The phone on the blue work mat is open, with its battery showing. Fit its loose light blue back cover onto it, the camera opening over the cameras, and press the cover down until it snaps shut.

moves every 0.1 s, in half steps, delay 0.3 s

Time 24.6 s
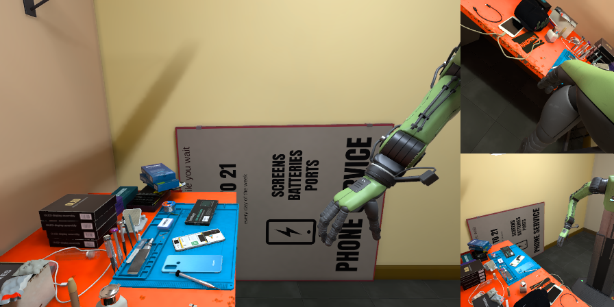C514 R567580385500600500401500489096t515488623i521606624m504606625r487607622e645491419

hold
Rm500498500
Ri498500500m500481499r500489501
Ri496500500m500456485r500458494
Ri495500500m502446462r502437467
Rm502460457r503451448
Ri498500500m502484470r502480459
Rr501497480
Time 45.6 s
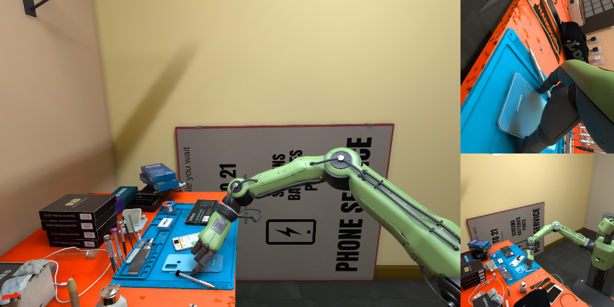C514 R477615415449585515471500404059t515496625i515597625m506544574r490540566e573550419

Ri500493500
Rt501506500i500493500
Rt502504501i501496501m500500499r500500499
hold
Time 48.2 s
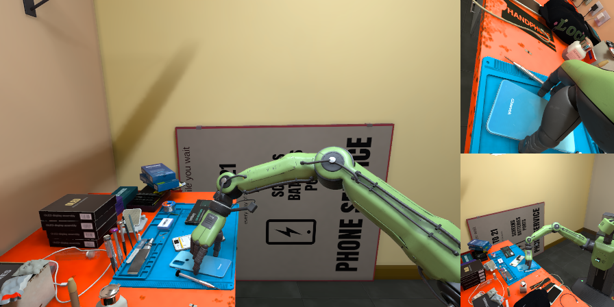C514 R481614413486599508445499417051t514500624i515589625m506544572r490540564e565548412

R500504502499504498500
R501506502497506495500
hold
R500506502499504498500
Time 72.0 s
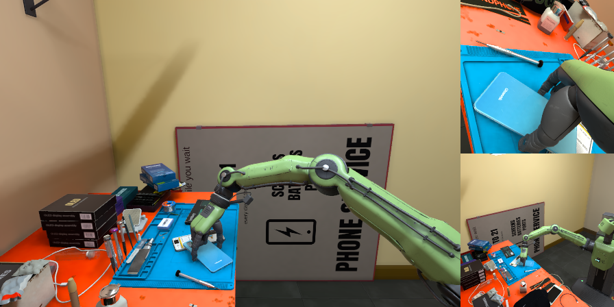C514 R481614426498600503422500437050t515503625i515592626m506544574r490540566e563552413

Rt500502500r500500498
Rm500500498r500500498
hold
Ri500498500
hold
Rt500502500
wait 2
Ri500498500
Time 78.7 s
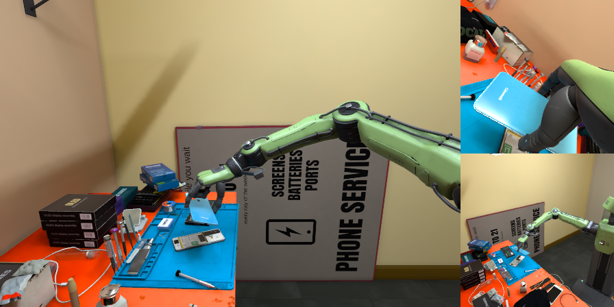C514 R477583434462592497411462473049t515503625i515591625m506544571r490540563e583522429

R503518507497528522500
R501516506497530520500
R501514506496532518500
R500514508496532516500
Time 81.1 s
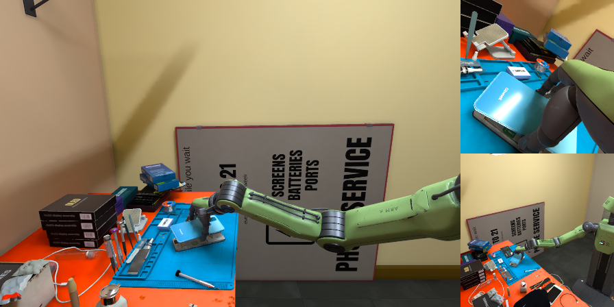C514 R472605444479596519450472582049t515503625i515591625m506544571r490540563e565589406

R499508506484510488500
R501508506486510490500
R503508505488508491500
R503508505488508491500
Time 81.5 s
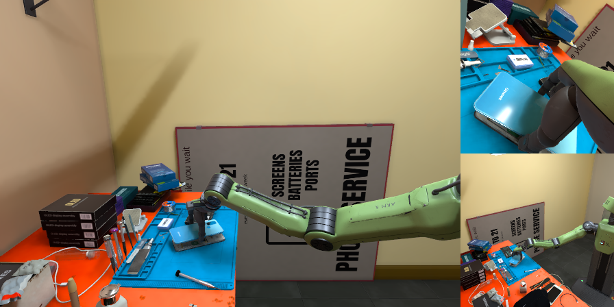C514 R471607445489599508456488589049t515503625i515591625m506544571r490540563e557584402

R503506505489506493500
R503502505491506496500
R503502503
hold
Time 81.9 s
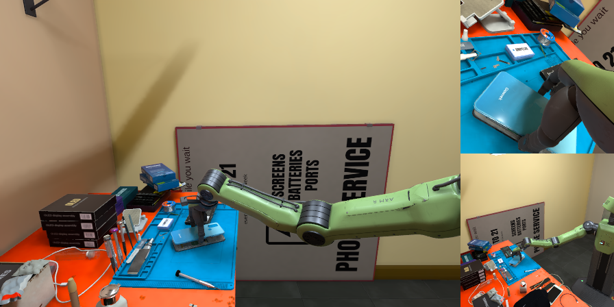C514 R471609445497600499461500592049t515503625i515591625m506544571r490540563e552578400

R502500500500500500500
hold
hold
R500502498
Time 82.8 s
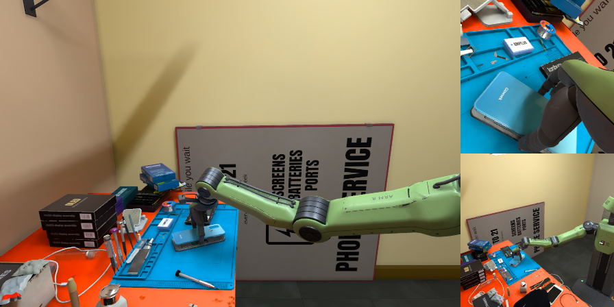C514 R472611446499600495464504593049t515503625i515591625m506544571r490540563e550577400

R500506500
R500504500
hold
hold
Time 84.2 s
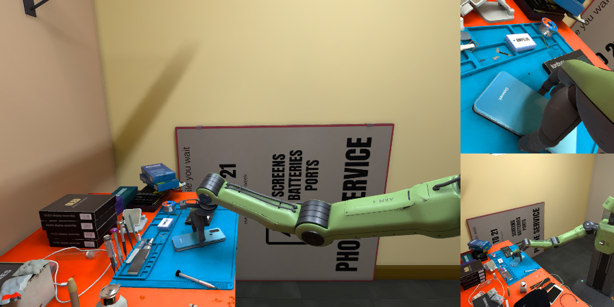C514 R472614445498600496464503593049t515504625i515591625m506544571r490540563e551579400

hold
Rt500502500
hold
hold
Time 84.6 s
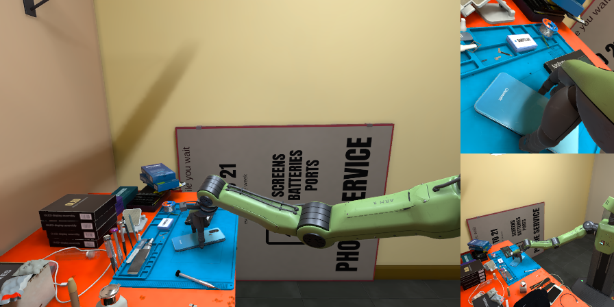C514 R472614444496600497464501593048t515504624i515592625m506544571r490540563e552580400

hold
hold
R499500498
hold
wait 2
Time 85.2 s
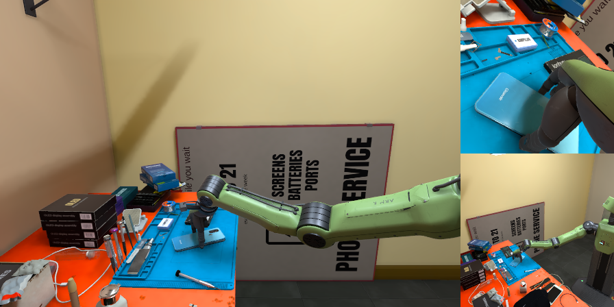C514 R472614444497600497464501593048t514504624i515592625m506544571r490540563e552580400

hold
hold
Rt500501500i500498500
Rt501500500i501500500
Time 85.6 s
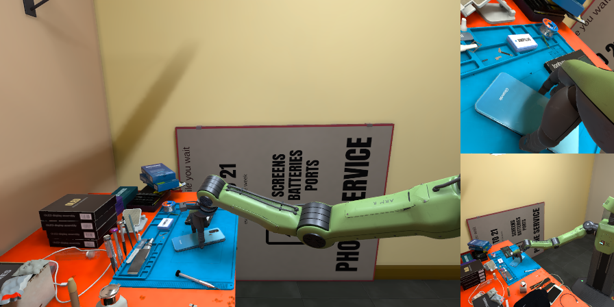C514 R472614444497600497464501593048t514505624i515592625m506544571r490540563e552580400

Rt500498500i500502500
Rt500497500i500503500
Rt500496500i500504500
Rt500496500
Ri500502500
hold
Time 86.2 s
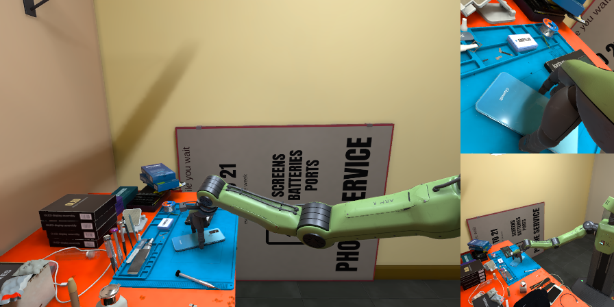C514 R472614444497600497464502593051t515503624i515594625m506544571r490540563e552580400

R500496500
R500492500t500499500i500499500m500500501r500500501
R500486500m500500502r500500502
R500484500i500499500m500500503r500500503
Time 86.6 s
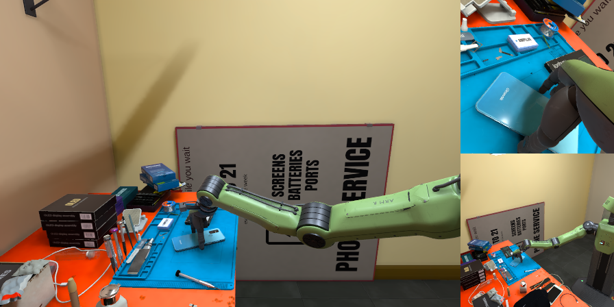C514 R471614444497600497464502593057t514499624i515598625m506544571r490540563e552580399

R500484500
R500486500
R500490500i500499500
hold
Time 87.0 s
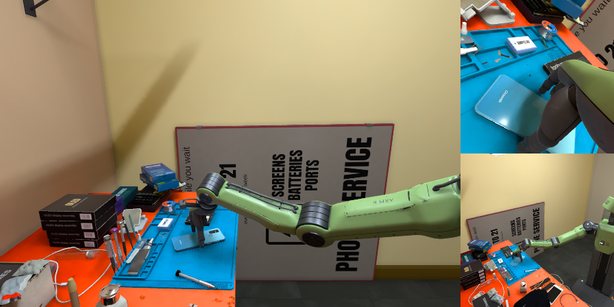C514 R471612444497600497464502593057t514498624i515597625m506544573r490540565e552579400

hold
hold
Rt500508500i500490500
R500502500t500512500i500486500
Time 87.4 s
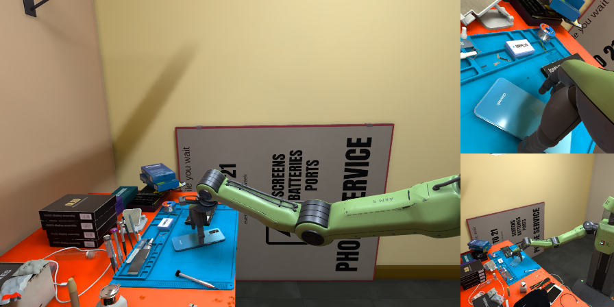C514 R471610444497600497464502593056t514498624i515595625m506544574r490540566e551579400

R502502500502498499500t500511500i500487500
R502502500502496499500t500511500i500488500
R502502500502496499500t500510500i500495500
Rt500503500i500496500
R502502500502498499500t501508499i501490499m500500499r500500499
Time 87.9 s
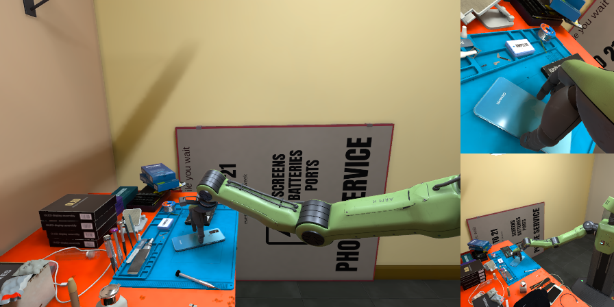C514 R472610444497600498463501593038t514510624i515581625m506544574r490540566e552579400

R500500500502496499500t500501500i500498500m500500501r500500501
R500500500t501509499i501492499m500500501r501500500
R500500500502498500500t500499500i499504500r500500501
Rt500499500
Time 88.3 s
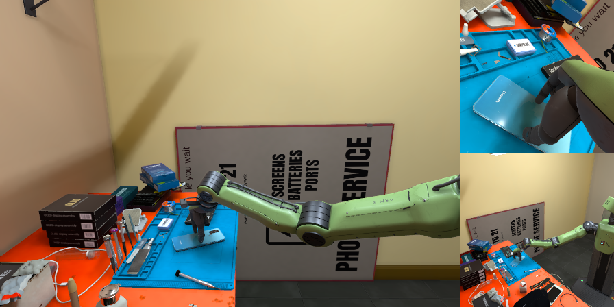C514 R472611445498600499461500592024t515519624i515571625m506544573r490540565e552579400

hold
Ri500501501
hold
R500500500
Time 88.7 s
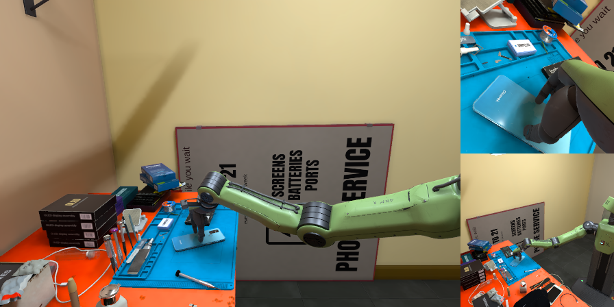C514 R472611445498600500460499591024t515520624i515574625m506544574r490540566e553580400

R500508500e498506500
R500518500e498516500
R500522500e498522500
R500520500
hold
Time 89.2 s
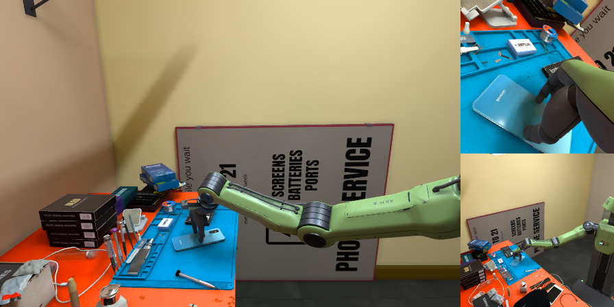C514 R472612445498600500460499591025t515519624i515575626m506544574r490540566e553580400

hold
hold
R500514498t501500501
R500508498
R500500500
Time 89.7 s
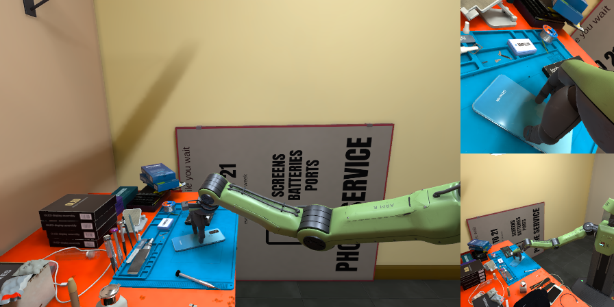C514 R472612445497600500460498592025t515519624i515574626m506544574r490540566e552582401

R500492500t501495500i500504499
R500482500t501485500i500513500
R502472499t500479500i500520500
R502466499t500476499i500522500
R500462500t500482498i501518498
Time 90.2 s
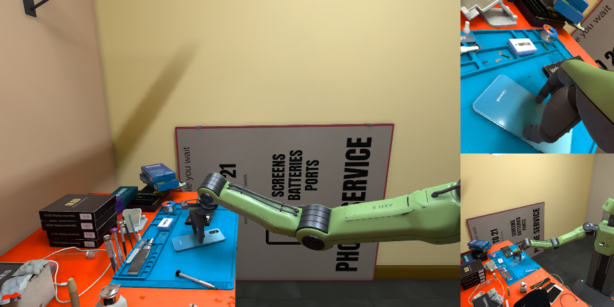C514 R472612445498600500460499591026t515518625i515576625m506544574r490540566e552582401

R500456500i500510498
R502454500498500500500
R502454500
R502458500500498502500
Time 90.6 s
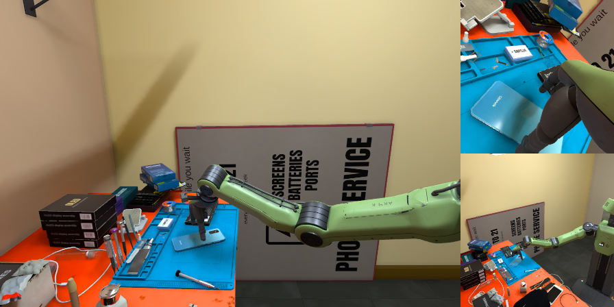C514 R472605445498600500460499591067t515491624i515602625m506544574r490540566e551580401

R500466500
R502474500
R502484500
hold
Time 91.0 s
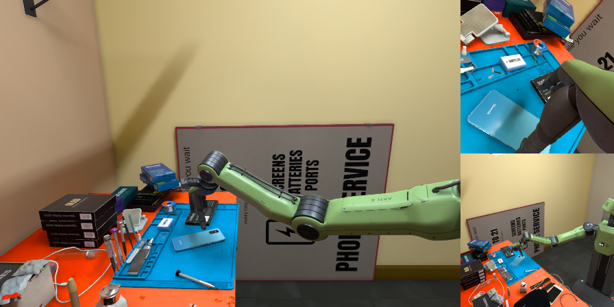C514 R472596445497600499459500591072t515488623i515606624m506544574r490540566e550576402

hold
hold
hold
hold
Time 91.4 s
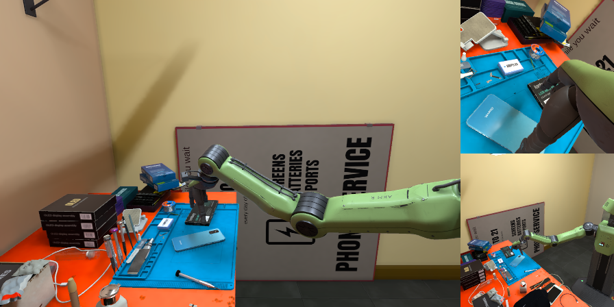C514 R473592445497600499459499591072t515488623i515606624m506544574r490540566e549574402

hold
hold
hold
hold
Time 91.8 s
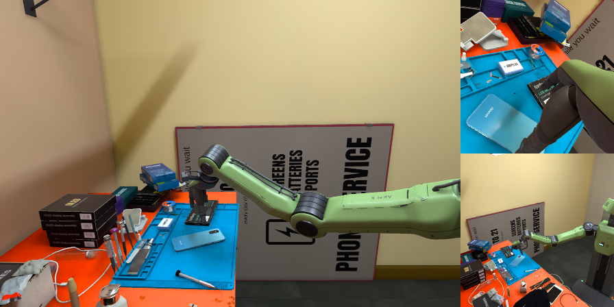C514 R473592445497600499459499591072t515488623i515606624m506544574r490540566e549574402

hold
hold
hold
hold
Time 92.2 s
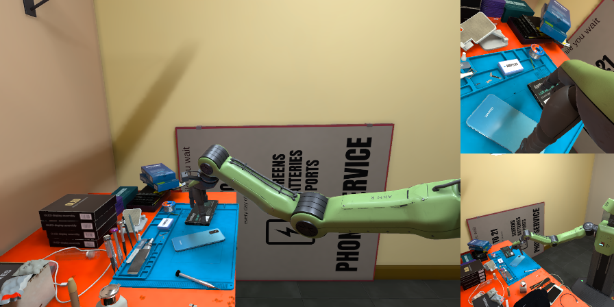C514 R473592445497600499459499591072t515488623i515606624m506544574r490540566e549574402

done
